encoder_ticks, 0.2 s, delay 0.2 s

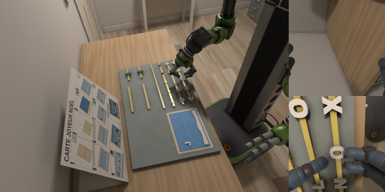R joints -25 -14 132 -27 -86 -142, 396 -129 37, 3 -1 -100, -95 31 -3, 22, tips 0 -21 129, 12 19 130, -12 19 130. L joints 35 -10 134 18 -99 -31, 492 370 144, 94 -5 -34, -34 2 -94, 126, tips 0 75 145, 12 -74 147, -12 -74 147. Torso joints 611. Base. Camera 869 469 776, -25 -61 -76, -88 47 -9
1758,1892,3549,1738,1073,429,22,0,-21,129,12,19,130,-12,19,130,2448,1932,3574,2256,921,1694,126,0,75,145,12,-74,147,-12,-74,147,611,0,0,2048

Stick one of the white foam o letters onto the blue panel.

1761,1884,3541,1741,1090,429,23,0,-21,130,12,18,130,-12,19,130,2447,1932,3574,2255,921,1694,126,0,75,145,12,-74,147,-12,-74,147,611,0,0,2048
